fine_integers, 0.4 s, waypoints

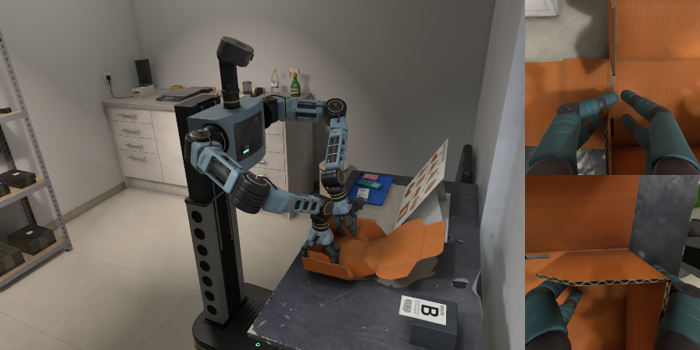R 425 -92 17, 0 1 -100, -100 0 0, 91, tips 18 -53 131, 19 54 131, -19 54 131, -19 -51 131. L 471 94 42, 32 1 -95, 3 -100 0, 3, tips 18 18 134, 19 -1 125, -19 -20 130, -19 20 132. Base. Camera 829 -1134 856, -47 78 -41, 87 48 -7
42498,-9153,1676,-22216,22143,155,9094,1837,-5303,13114,1857,5411,13110,-1857,5374,13128,-1857,-5134,13134,47125,9427,4177,-30993,-422,-5036,320,1822,1844,13418,1857,-96,12521,-1857,-1975,12965,-1857,1969,13184,0,0,0

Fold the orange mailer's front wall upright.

42557,-9362,745,-22376,22358,481,9319,1843,-5522,13168,1857,5424,13111,-1857,5245,13173,-1857,-5305,13154,47259,9424,4124,-30994,-424,-5001,10,1821,752,13027,1857,116,12533,-1857,153,12409,-1857,416,12836,11,0,1
